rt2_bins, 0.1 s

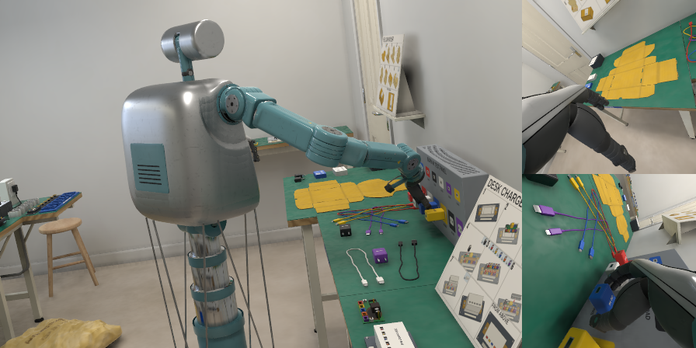R 441 -557 881, 31 -31 -90, 72 70 0, 61, tips 15 9 124, 24 84 125, 6 84 125. L 375 165 1015, 0 0 -100, -100 0 0, 96, tips 15 12 123, 21 -106 124, 4 -106 125. Base. Camera -1151 -1555 1424, 67 72 -20, 70 -69 -15

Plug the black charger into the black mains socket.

0 123 132 135 128 128 127 96 128 128 128 128 128 128 128 128 128 128 128 128 128 128 128 0 128 128 128 128 128 128 128 128 128 128 128 128
